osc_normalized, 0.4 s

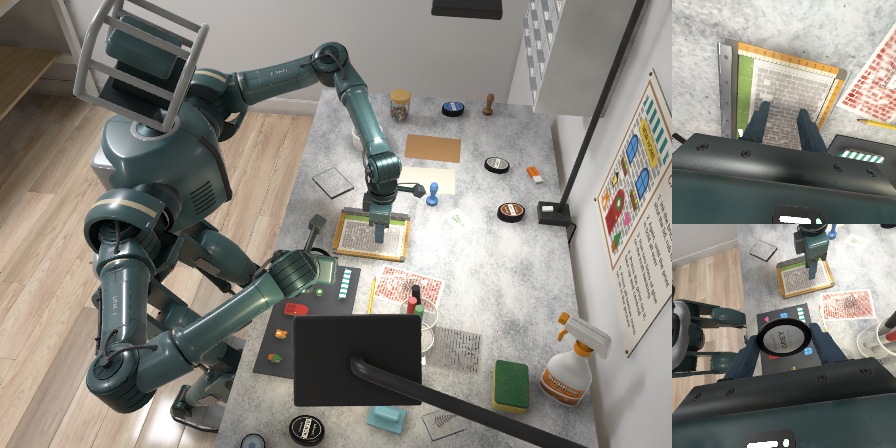R 398 -176 211, -1 70 -71, 100 1 -1, 69. L 498 89 32, 0 0 -100, 1 -100 0, 39. Base. Camera 590 -864 1086, -14 67 -73, 98 19 -2

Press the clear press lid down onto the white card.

[0.000, 0.000, 0.000, 0.000, 0.000, 0.000, -0.13, 0.181, 0.001, 0.015, 0.002, -0.002, 0.000, -0.55, 0.000, 0.000, 0.000]
